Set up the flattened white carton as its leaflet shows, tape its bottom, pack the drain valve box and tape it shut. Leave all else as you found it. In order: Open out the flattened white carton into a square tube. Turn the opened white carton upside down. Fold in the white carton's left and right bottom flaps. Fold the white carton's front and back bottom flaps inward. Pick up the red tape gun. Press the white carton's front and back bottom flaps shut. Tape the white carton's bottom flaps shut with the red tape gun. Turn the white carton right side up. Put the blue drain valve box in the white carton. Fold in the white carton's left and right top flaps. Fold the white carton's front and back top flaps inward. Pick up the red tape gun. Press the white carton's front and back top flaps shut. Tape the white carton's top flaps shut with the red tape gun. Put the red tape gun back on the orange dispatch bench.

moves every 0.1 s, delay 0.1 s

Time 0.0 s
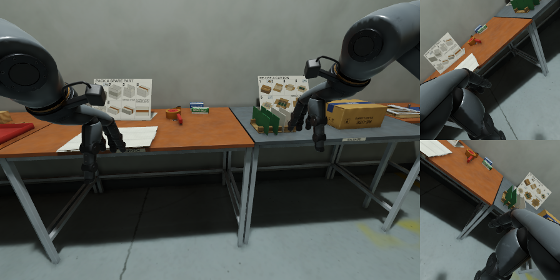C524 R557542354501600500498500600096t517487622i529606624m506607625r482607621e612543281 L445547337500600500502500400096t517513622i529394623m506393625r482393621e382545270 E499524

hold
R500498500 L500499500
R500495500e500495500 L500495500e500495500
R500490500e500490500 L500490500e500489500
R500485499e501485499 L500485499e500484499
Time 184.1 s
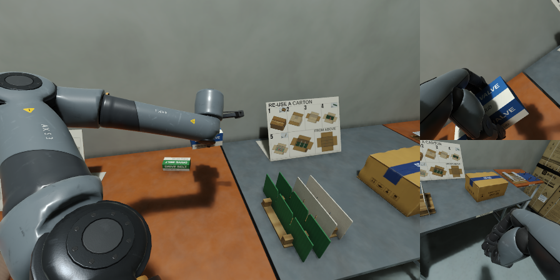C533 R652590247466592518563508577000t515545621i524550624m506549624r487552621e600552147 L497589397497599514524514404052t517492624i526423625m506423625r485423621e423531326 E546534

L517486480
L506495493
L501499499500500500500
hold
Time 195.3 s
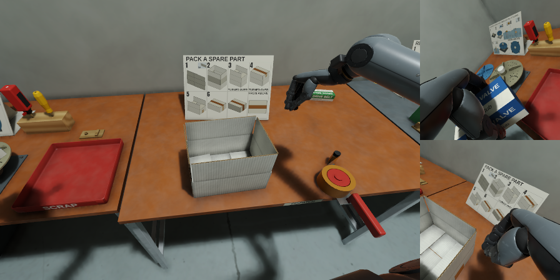C545 R560585371468592479465508593000t515545621i524550624m506549624r487552621e621548276 L365579313486599504595514473052t517492624i526423625m506423625r485423621e377527215 E486546

hold
hold
hold
R500503499 L512497508497507498500t502474496i500512498r500503500
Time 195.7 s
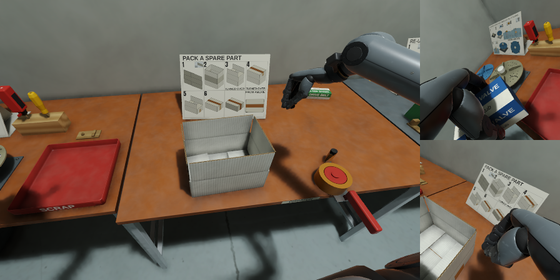C546 R559585372468592479464508593000t515545621i524550624m506549624r487552621e620547277 L364579312486599504595514474052t516492624i526423624m506423625r485423621e377527214 E486546

R499506499 L524494517494514497500
R499507499 L529494521493516497500
R500507500 L530495521493516496500
R499506499 L530496520493516496500
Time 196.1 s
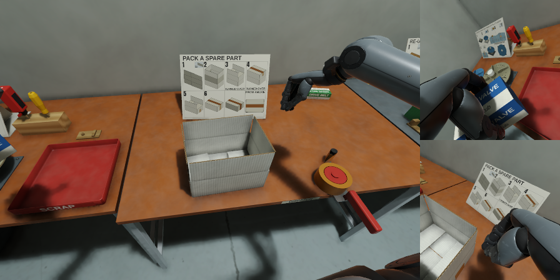C546 R559587372468592479464508593000t515545621i524550624m506549624r487552621e621548277 L372578318490600498590508457052t516491623i526423624m506423625r485422622e376528220 E486546

R499506498500499500500 L529496519494517497500
R499506499 L530497518494517497500
R499507499 L531497518495517496500
R499507499 L532497518495517496500
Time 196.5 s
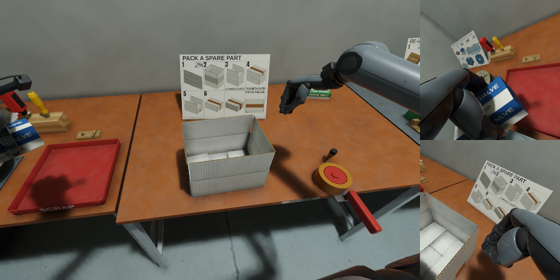C546 R558590371468592479463508593000t515545621i524550624m506549624r487552621e621549277 L385576327494599490577498436052t516491623i526423624m506423625r485422622e375529230 E486546

R499507499 L532497517495517497500
R499507499 L533498517496517497500t503475497i500513498r499505499e504500524
R499507498 L533498516496517497500e504499522
R500507498 L533498516496517497500e505501523
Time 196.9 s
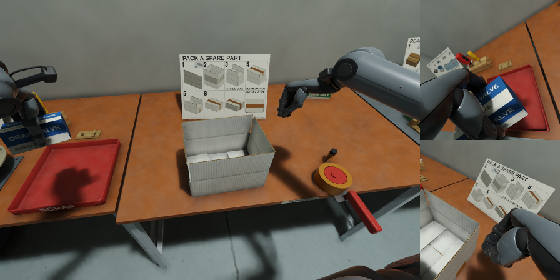C546 R558593371468592479463508592000t515545621i524550624m506549624r487552621e621550277 L400576335496599483557489419052t516491623i526423625m506423625r485422622e376530240 E486546

R500506499 L533499515497517497500
R499506499500499500500 L534499515498518498500
R499506499 L535499515498518498500
R499507499 L535500514498517497500
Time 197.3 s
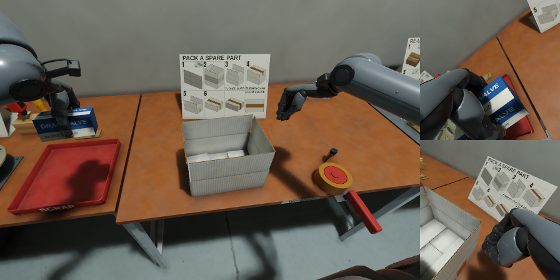C546 R558596370468592479462508592000t515545621i524550624m506549624r487552621e621551277 L414575342494598479533482407052t517491623i526423625m506423625r485423621e378531250 E486546

R499507499 L535500513498517497500
R499507499 L535500513498518497500
R499507498 L536500512499518497500e511501521
R499506498 L536501512499518497500
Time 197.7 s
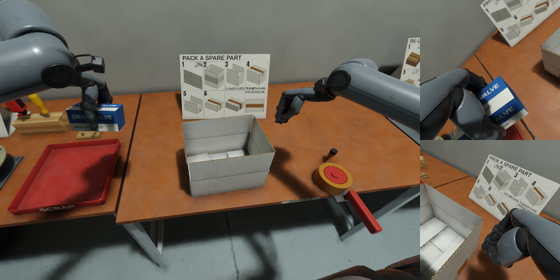C546 R557599370468592478462508592000t515545621i524550624m506549624r487552621e621553277 L430575348493597477506478403052t517491623i526423625m506423625r485423621e383533261 E486546

R499506499 L536501511500518497500
R499507499500499500500 L537502510500517497500
R499507499 L537502510500517497500i500513498r499504500
R499507499 L537502510501518497500
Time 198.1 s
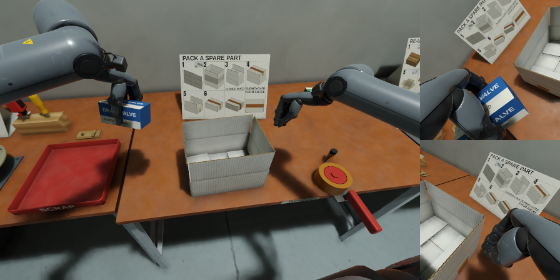C546 R557602370468592478462508592000t515545621i524550624m506549624r487552621e621554277 L446576353491597479478477405052t517491623i526423625m506423625r485423621e388535271 E486546

R499506498 L538502509501518496500
R499506498 L538503508501517496500e517504518
R499506499 L538503507501517496500e518502517
R499506499 L538503507502517496500
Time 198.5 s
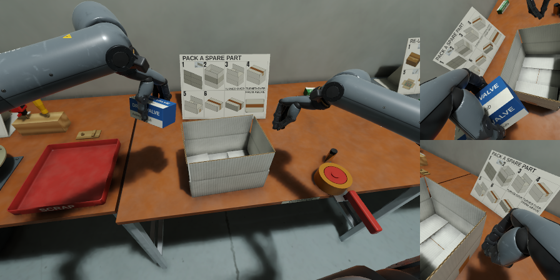C546 R556605369468592478461508592000t515545621i524550624m506549624r487552621e621555276 L463578358490598482452479415052t517491623i526423625m506423625r485422622e396538280 E486546

R500507499 L539504506502517496500
R500507499 L539505506503517496500
R499506499500499500500 L539505505503518496500
R498506499 L539505504503518496500
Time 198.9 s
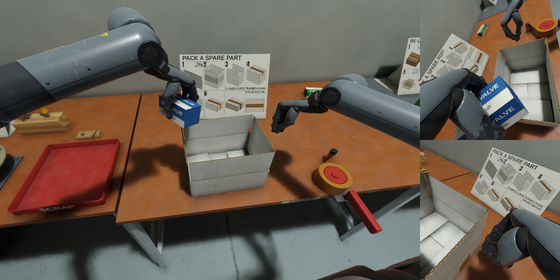C546 R556608369468592478461508592000t515545621i524550624m506549624r487552621e621556276 L480580361491599487430485430052t517491623i526423625m506423625r485422622e405541287 E486546

R499507499 L539505503503517495500
R499507498 L540506503503516495500
R499507498 L541506503504516495500
R499506499 L541507501504517494500e526507510
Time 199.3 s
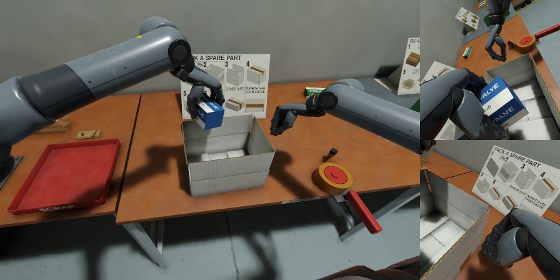C546 R555611368468592478460508591000t515545621i524550624m506549624r487552621e621558276 L498583364495600493413492451052t517491623i526423625m506423625r485422622e417545294 E486546

R499506499 L540508500504517494500
R499506499 L541508500504516494500
R499506499 L538509500504515494500
R499504499 L523506500503509496500
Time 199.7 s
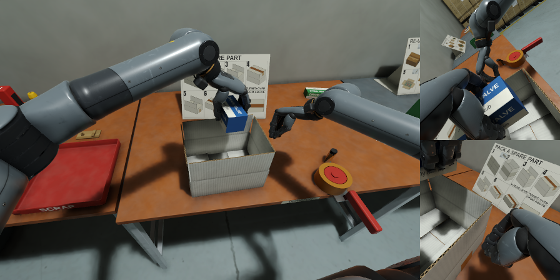C546 R555614368468592478460508591000t515545621i524550624m506549624r487552621e620559276 L516587365503600499403502475052t517491623i526423625m506423625r485422622e430549298 E486546

L507502499
hold
hold
L499499500
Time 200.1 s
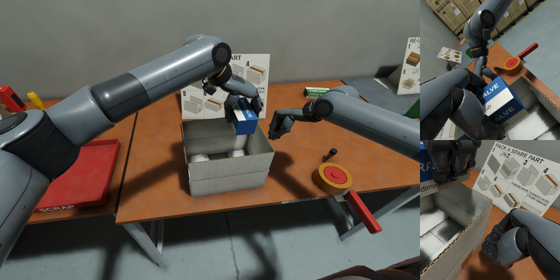C546 R555615368468592478460508591000t515545621i524550624m506549624r487552621e620560276 L522588365506600501402506483052t517491623i526423625m506423625r485422622e435551299 E486546

hold
R501500500 L496509499500501502500
L488527498500501504500
L483541498499501505500
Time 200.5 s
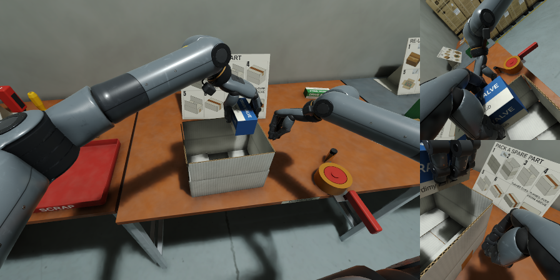C546 R555615368468592478460508591000t515545621i524550624m506549624r487552621e620560276 L521590365505600501402505483052t517491623i526423625m506423625r485422622e434552299 E486546

L485546498499501504500e495517497
L491548498e497517497
L495548499
L497548499
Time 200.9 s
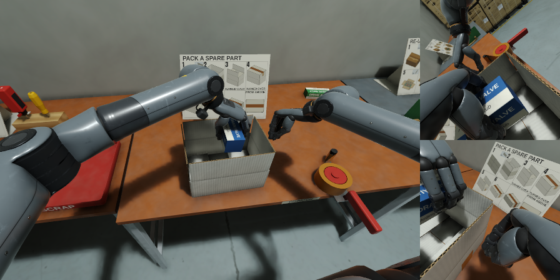C546 R555616368468592478461508591000t515545621i524550624m506549624r487552621e621560276 L515610364499600500401499484052t517491623i526423625m506423625r485422622e432560297 E486546

L497548499
L498548499
L499548500
L500539500
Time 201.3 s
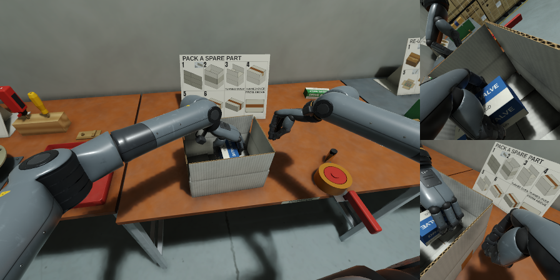C546 R555616368468592478461508591000t515545621i524550624m506549624r487552621e620560276 L514632364499600500401499484052t517491623i526423625m506423625r485422622e435570295 E486546

L500525499e507509498
L500512499e503502500
L500503500
hold
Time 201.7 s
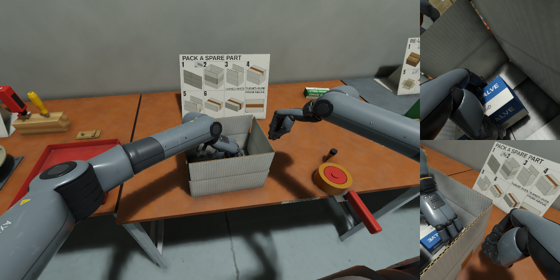C546 R555616368468592478461508591000t515545621i524550624m506549624r487552621e620560276 L514645363499600500401499484052t517491623i526423625m506423625r485423622e438575294 E486546

hold
hold
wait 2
L499498499
hold
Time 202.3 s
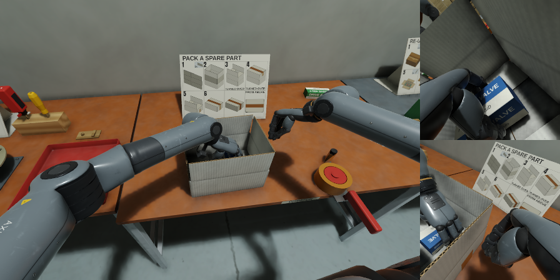C546 R555616368468592478460508591000t515545621i524550624m506549624r487552621e620560276 L514645364499600500401499484052t517491623i526423625m506423625r485422622e438575294 E486546

L499499500
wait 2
L500500499t501487499i500506499m500504499r500502500
Lt500501500i500501500m500501500r500501500
L500500500i500499500m500499500r500499500
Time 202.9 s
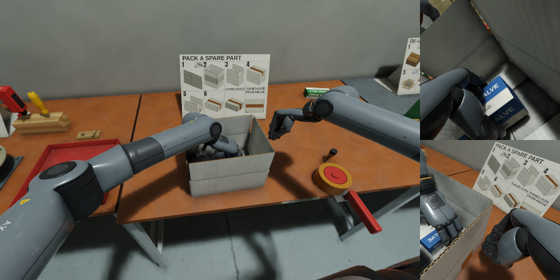C546 R555616368468592478460508591000t515545621i524550624m506549624r487552621e620560276 L514645363499600500401499484053t517492623i526422625m506422625r485422622e438575294 E486546

Lt500501500i500498500m500498500r500498500
Lt500501500i500497500m500497500r500497500
Lt500502500i500497500m500497500r500497500
Lt500506500i501491500m500490500r499489499
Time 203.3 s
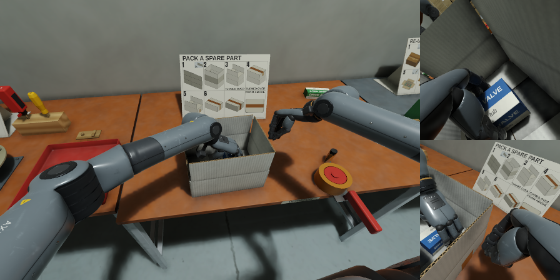C546 R555616368468592478460508591000t515545621i524550624m506549624r487552621e620560276 L514645364499600500401499484059t517495623i527420625m506420625r484420622e438575294 E486546

Lt500510500i501486500m500485500r499485499
Lt500509500i501486500m500485499r499485499
Lt500504500m500491499
Lr500497500
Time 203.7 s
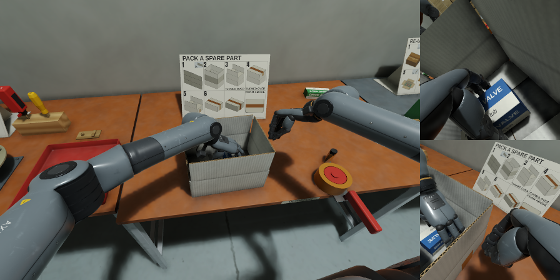C546 R555616368468592478460508591000t515545621i524550624m506549624r487552621e620560276 L514644364499600500401499484084t517505623i528405625m506405625r483404621e438575294 E486546

Lt500499500
Lt500499500
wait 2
R499500499 L499477500t500495500i500505500m500505500r500505500
R499500498500501500500 L499455500
R499499498 L499447499t500495500i500505500m500505500r500505500
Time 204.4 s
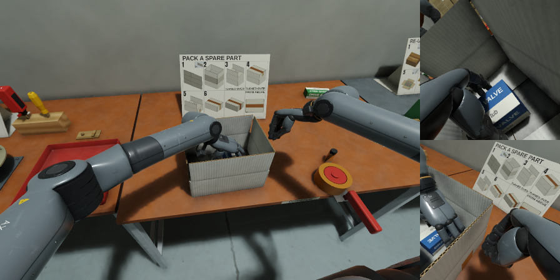C546 R555616367468592478460508591000t515545621i524550624m506549624r487552621e620560276 L513641363499600500401499484082t517503624i528404625m506404624r483404621e437574294 E486546

L500448499t500495500i500505500m500505500r500505500e488475505
L500448500t500495500i500505500m500505500r500505500e491473505
L499448500t500495500i500505500m500505500r500505500
L497450499t500495500i500505500m500505500r500505500
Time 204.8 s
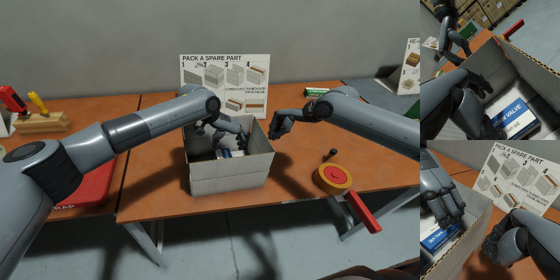C546 R554615367468592478461508592000t515545621i524550624m506549624r487552621e621559276 L514617364500600501401500484068t517496624i527412625m506411624r484411621e431563297 E486546

L493455499499497500500t500496500i500505500m500505500r500505500
L486471497497491499500t500496500i500505500m500505500r500505500
L478487496496486497500t500496500i500505500m500505500r500505500
L473497496495484496500t500496500i500505500m500505500r500505500e468499489
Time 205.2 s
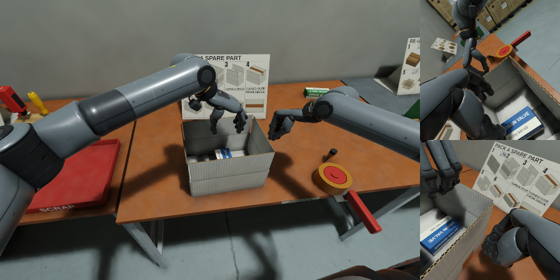C546 R554615367468592478461508592000t515545621i524550624m506549624r487552621e620560276 L510599363500600499402500478057t517491624i527417625m506417624r484417621e425556297 E486546

L472500496495483497500t500496500i500505500m500505500r500505500e469497488
L473501495495483497500t500496500i500505500m500505500r500505500
L474500494495483497500t500496500i500505500m500505500r500505500
L473499494495483497500t500496500i500505500m500505500r500505500
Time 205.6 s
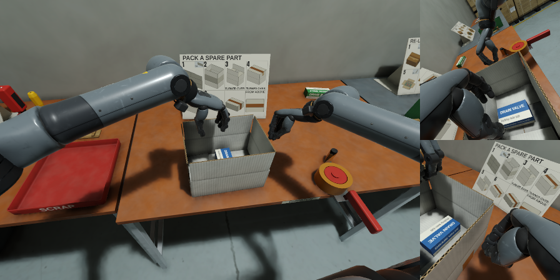C546 R554615367468592478461508592000t515545621i524550624m506549624r487552621e621559276 L499598361506600493411502454047t517486624i526424625m506423624r485423621e412555291 E486546

L472500495495484496500t500496500i500505500m500505500r500505500
L472501495496484496500t500496500i500505500m500505500r500505500
L473501495496483497500t500496500i500505500m500505500r500505500
L473501495495483497500t500495500i500505500m500505500r500505500
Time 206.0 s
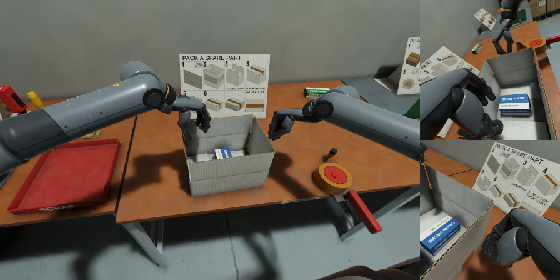C546 R554615367468592478461508592000t515545621i524550624m506549624r487552621e621559276 L487598358515598489426503432036t517482624i526430625m506429624r485429621e400556283 E486546

L473500495495484497500t500495500i499505500m500505500r500505500e480496481
L473500494495484497500t500495500i499505500m500505500r500505500e482494482
L473500494495483497500t500495500i499505500m500505500r500505500
L474502495495483497500t499495500i499506500m500505500r500505500
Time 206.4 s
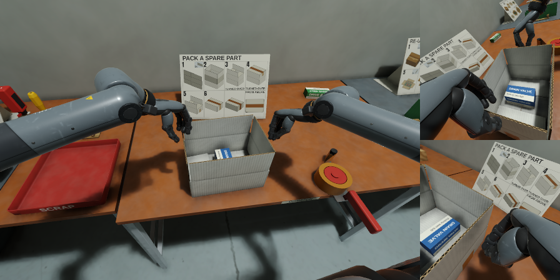C546 R554615367468592478461508592000t515545621i524550624m506549624r487552621e621559276 L475598355522597487446501416024t517476624i525436625m506435625r486435621e391555275 E486546

L478506496496483497500t499495500i499506500m500505500r500505500
L488518498496483497500t500495500i499506500m500505500r500505500
L497529499495484497500t500495500i499506500m500505500r500505500
L503536500495484497500t500495500i499506500m500505500r500505500
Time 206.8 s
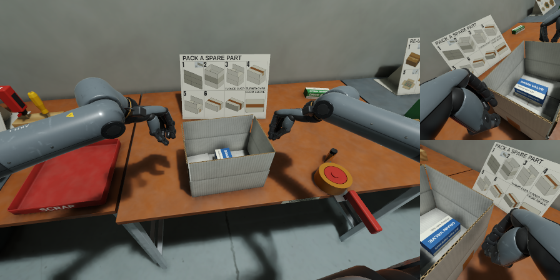C546 R554615367468592478461508592000t515545621i524550624m506549624r487552621e621559276 L466602354530595488471497404012t517470624i524443625m506441625r486441621e386556268 E486546

L505535501496484497500t500495500m500505500r500505500
L504522500498490498500t500495500i500503499m500505500r500504500
Lt500494500m500503500
Lt500494500
